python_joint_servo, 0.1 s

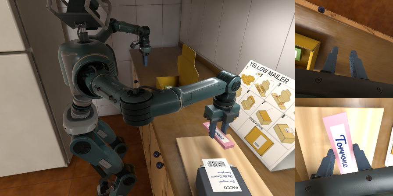R joints 108 77 -105 86 -86 91 -81, 443 -498 99, 2 1 -100, 100 0 2, 39. L joints 122 54 -110 120 -71 86 -118, 381 211 150, 1 -1 -100, 0 100 -1, 26. Torso joints 401. Base. Camera 41 -929 552, 26 83 -49, 95 -31 -2
right.servo_j([1.882, 1.335, -1.839, 1.495, -1.496, 1.586, -1.420])
right.gripper.move(0.039)
left.servo_j([2.126, 0.939, -1.923, 2.086, -1.242, 1.500, -2.067])
left.gripper.move(0.026)
torso.move(0.401)
base.move(0.000, 0.000, 0.000)

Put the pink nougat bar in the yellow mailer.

right.servo_j([1.943, 1.310, -1.849, 1.617, -1.472, 1.632, -1.239])
right.gripper.move(0.037)
left.servo_j([2.126, 0.940, -1.924, 2.087, -1.243, 1.499, -2.067])
